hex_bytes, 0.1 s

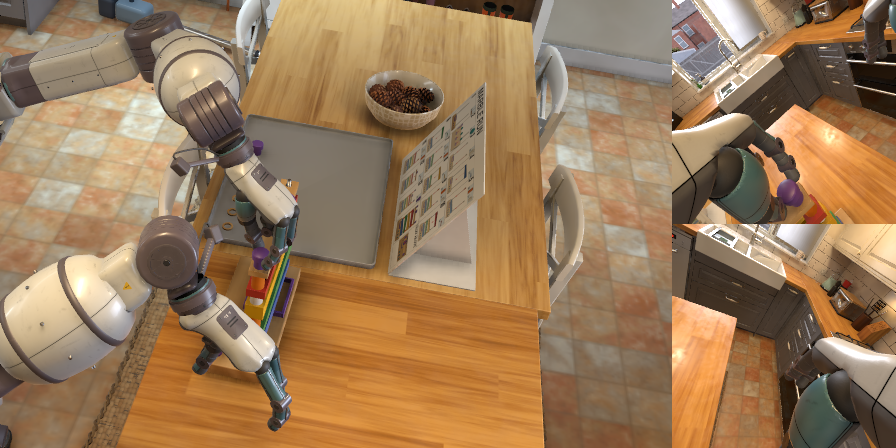R -12 1058 832, 0 100 0, 85 0 -52, 119, tips 21 -14 152, 30 130 154, 6 130 155. L 3 1041 1112, 0 100 0, -93 0 38, 1, tips 7 -44 153, 40 -76 155, 9 -56 87. Base. Camera 1345, 8 65 75, 99 -12 0

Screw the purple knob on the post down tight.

800800800800800800000800800800800800800800800800800800800800800800FE37E68107FF8177EA801800800800800800800
